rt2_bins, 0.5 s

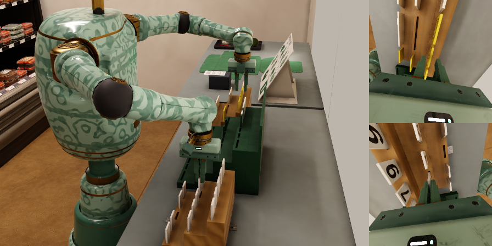R 418 -257 125, 0 0 -100, -100 0 0, 4. L 477 410 181, 1 0 -100, 100 0 1, 24. Base. Camera 610 -1361 778, -19 90 -39, 98 20 -1

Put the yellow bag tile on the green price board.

0 139 159 180 128 128 128 255 128 128 128 128 128 128 200 128 128 128
